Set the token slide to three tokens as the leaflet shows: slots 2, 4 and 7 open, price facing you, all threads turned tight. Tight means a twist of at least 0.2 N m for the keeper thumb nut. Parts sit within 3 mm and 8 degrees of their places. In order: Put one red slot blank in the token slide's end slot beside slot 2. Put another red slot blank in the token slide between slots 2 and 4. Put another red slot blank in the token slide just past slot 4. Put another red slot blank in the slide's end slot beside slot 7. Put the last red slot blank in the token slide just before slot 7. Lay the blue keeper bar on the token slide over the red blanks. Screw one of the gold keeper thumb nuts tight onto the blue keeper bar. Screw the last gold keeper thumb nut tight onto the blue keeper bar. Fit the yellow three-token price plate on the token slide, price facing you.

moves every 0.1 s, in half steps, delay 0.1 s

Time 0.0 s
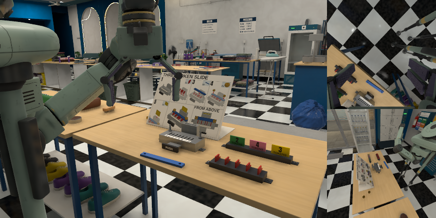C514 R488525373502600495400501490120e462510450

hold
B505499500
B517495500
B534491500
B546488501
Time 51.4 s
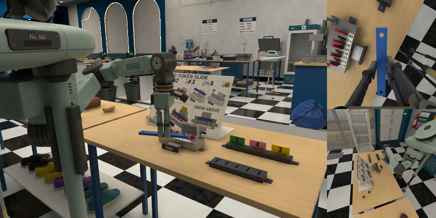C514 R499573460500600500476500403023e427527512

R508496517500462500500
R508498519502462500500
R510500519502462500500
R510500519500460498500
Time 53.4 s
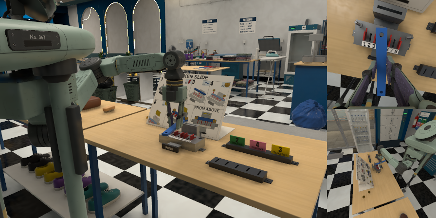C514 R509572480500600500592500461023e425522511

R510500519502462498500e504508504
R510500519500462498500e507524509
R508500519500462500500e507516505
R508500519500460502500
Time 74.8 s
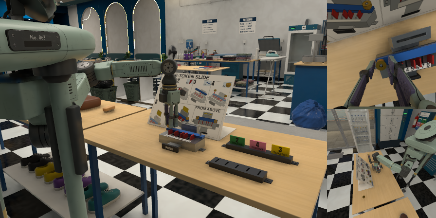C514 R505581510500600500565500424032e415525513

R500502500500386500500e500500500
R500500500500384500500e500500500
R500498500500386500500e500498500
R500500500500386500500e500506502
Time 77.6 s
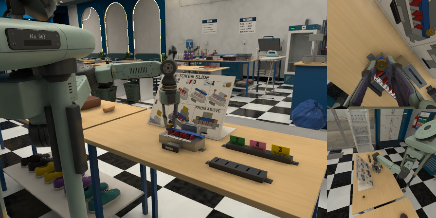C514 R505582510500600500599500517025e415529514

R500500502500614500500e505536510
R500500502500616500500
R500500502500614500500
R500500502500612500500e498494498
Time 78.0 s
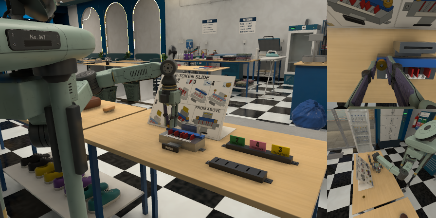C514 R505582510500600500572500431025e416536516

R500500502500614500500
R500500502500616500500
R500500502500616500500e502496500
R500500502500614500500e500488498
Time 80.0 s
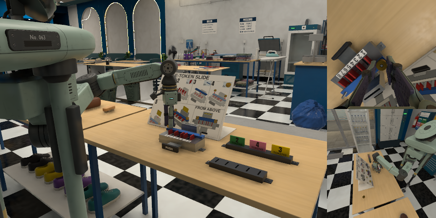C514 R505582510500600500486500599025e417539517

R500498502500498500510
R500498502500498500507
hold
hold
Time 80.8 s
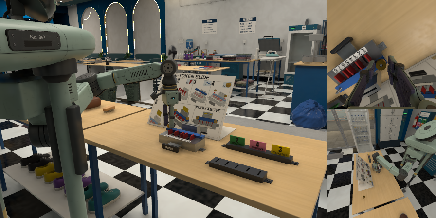C514 R505582510500600500464500593032e417538517

R500500500502388500500
R500500500500384500500
R500500500500384498500
R500500500500384500500
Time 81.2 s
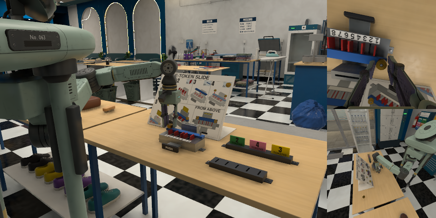C514 R505582510500600500408500539032e416533515

R500498500500384500500
R500500500500384500500
R500500500500386498500e495482494
R500500500500388500500e498494498
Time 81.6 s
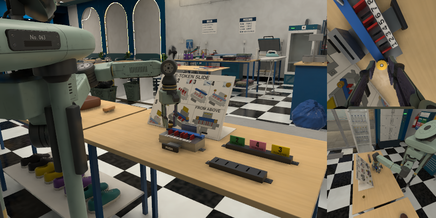C514 R505582510500600500409500458032e415527514

R500500500500386500500
R500500500500384500500e500506502
R500498500500386500500
R500500500500386500500e498506502
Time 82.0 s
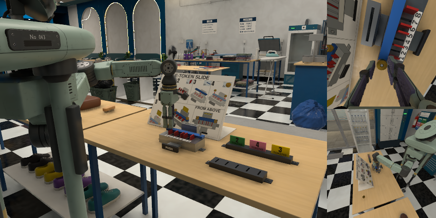C514 R505582510500600500468500405032e415526513

R500500500502386500500e500504502
R500500500500384500500
R500500500500386500500e500502500
R500500500500386500500
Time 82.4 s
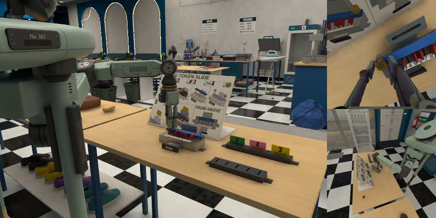C514 R505582510500600500548500412032e415526513

R500502500500386500500e500496498
R498500500500386500500e500504502
R500500500500386500500
R500500500500386500500e500510504
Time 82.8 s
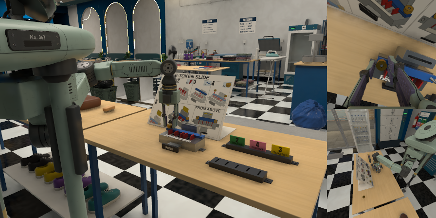C514 R505582510500600500594500466032e415526513

R500498500500386500500
R500500500500384500500e500498500
R500500500500384500500e502500500
R500500500500384500500e500500500
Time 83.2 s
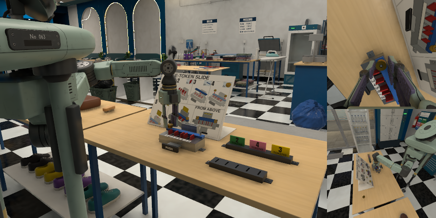C514 R505582510500600500584500554032e415525513

R500500500500392500500
R500500500500432500500
hold
hold
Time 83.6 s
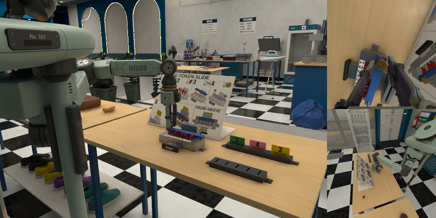C514 R505582510500600500539500592032e415524512

R500500500500500500468
hold
hold
hold
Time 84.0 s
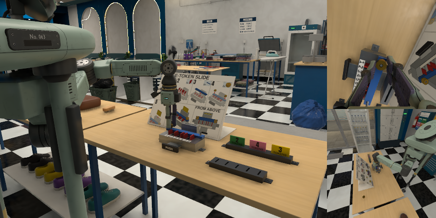C514 R505582510500600500537500593026e415523512

hold
hold
hold
hold
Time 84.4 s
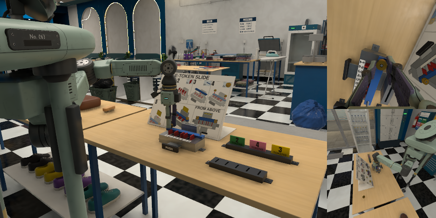C514 R505582510500600500537500593025e415523512

R500500502500508500500
R500500502500546500500
R500500502500588500500
R500500502500610500500
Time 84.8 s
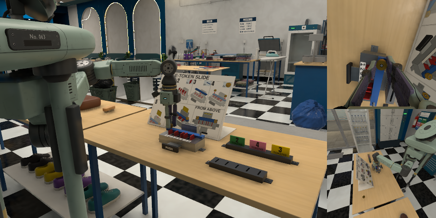C514 R505582510500600500549500587025e415524513

R500500502500614500500e503536512
R500500502500614500500
R500498502500614500500
R500498502500614500500
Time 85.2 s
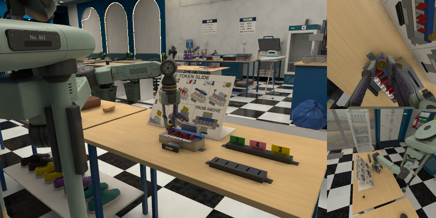C514 R505582510500600500599500516025e415531515

R500498502500614500500
R500498502500614500500
R500498502500614500500e502506502
R500498502500616500500e500498500
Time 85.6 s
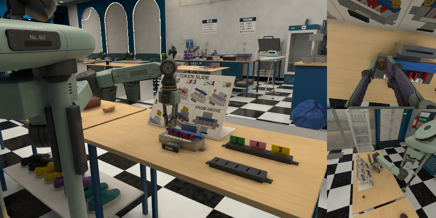C514 R505582510500600500579500439025e416536516

R500498502500614500500
R500498502500616500500e502500500
R500498502500616500500e500492498
R500498502500614500500
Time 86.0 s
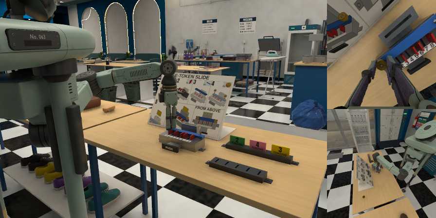C514 R505582510500600500508500400025e416536516

R500498502500612500500e502508502
R500498502500612500500e500492498
R500498502500614500500
R500498502500614500500
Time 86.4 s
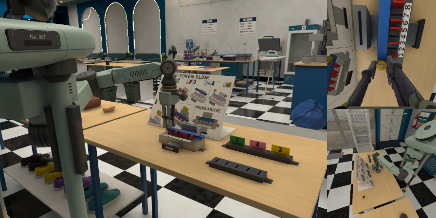C514 R505582510500600500433500426025e416536516

R500498502500616500500e502492498
R500498502500612500500
R500498502500614500500
R500498502500614500500e504508502
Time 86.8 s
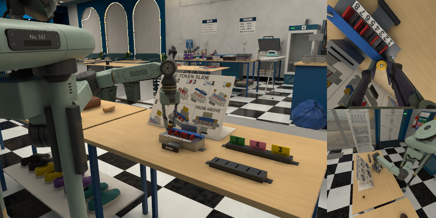C514 R505582510500600500400500499025e416536516

R500498502500614500500e500484496
R500498502500614500500
R500498502500614500500
R500498502500616500500
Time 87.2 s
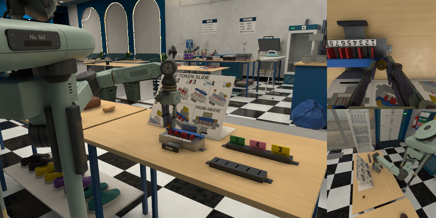C514 R505582510500600500424500565025e416536516

R500498502500610500500
R500498502500570500500
hold
hold
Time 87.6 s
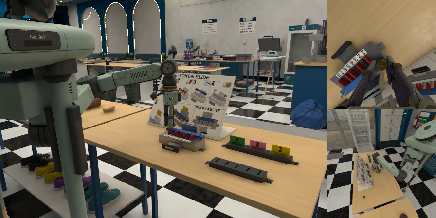C514 R505582510500600500486500599025e417541517

hold
R500498502500500500510
R500498502500500500507
hold
hold
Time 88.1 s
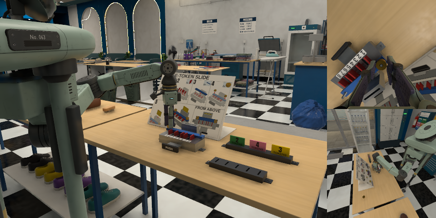C514 R505582510500600500486500599027e417541517

R500500500500474500500
R500500500500430500500
R500500500502398500500
R500498500500390500500
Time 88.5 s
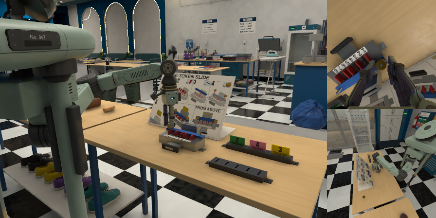C514 R505582510500600500464500593032e417539517

R500498500500386500500
R500500500500386500500
R500500500500386500500
R500500500500384500500
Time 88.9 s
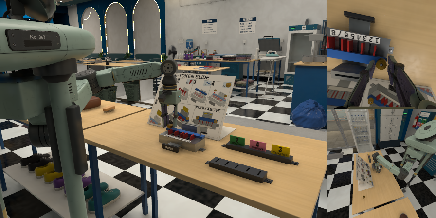C514 R505582510500600500408500539032e416534516

R500500500500384500500
R500500500500388500500
R500500500500386500500
R500500500502386500500e495484494
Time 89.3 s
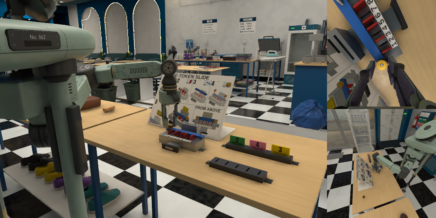C514 R505582510499600500405499468032e415528514

R500498500502386500500e498494498
R500500500500388498500
R500500500500388498500e498504502
R498500500500386500500
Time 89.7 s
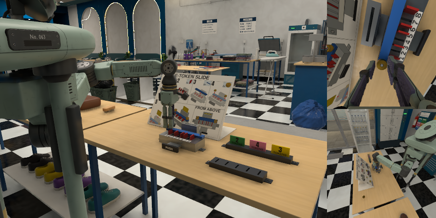C514 R505582510500600500469500405032e415525513

R500500500500388500500e502508502
R500500500500386500500e504506502
R500500500500384500500
R500500500500386500500e500500500
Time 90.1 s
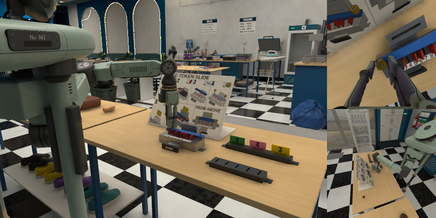C514 R505582510500600500548500412032e415527513

R500498500500384500500
R500500500500386500500e500500500
R500500500500386500500e500504502
R500500500500386500500e500504502
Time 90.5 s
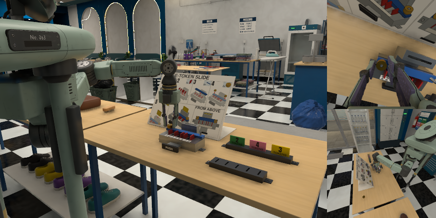C514 R505581510500600500597500475032e415525513

R500500500500386500500e500506502
R500500500500384500500e500498500
R500502498500386500500
R500500500500384500500
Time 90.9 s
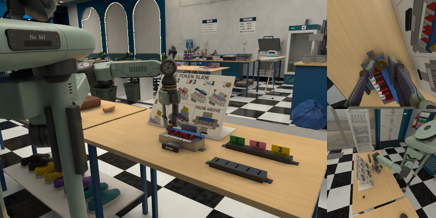C514 R505582510500600500584500554032e415526513

R500498500500412500500
R500498500500452500500
hold
hold
